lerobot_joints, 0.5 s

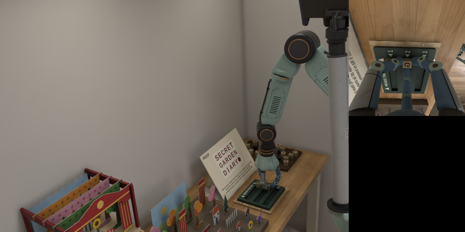R joints -36 31 129 -22 15 -124, 287 216 33, 2 -2 -100, -100 -3 -2, 17, tips 0 -18 147, 15 10 147, -11 6 146. Torso joints 287. Base. Camera -821 1017 943, 86 -33 -39, -40 -91 -10
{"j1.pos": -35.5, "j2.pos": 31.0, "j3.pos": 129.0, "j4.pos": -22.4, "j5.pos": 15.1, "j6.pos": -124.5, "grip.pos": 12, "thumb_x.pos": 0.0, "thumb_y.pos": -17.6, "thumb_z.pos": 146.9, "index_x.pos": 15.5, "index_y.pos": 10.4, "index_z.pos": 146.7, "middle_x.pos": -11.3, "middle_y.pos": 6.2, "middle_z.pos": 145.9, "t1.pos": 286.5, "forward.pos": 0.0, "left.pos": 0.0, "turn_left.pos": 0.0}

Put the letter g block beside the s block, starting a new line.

{"j1.pos": -35.5, "j2.pos": 31.1, "j3.pos": 129.0, "j4.pos": -22.6, "j5.pos": 15.1, "j6.pos": -124.3, "grip.pos": 19, "thumb_x.pos": 0.0, "thumb_y.pos": -21.6, "thumb_z.pos": 146.9, "index_x.pos": 19.2, "index_y.pos": 12.8, "index_z.pos": 146.8, "middle_x.pos": -15.0, "middle_y.pos": 8.5, "middle_z.pos": 146.0, "t1.pos": 286.5, "forward.pos": 0.0, "left.pos": 0.0, "turn_left.pos": 0.0}
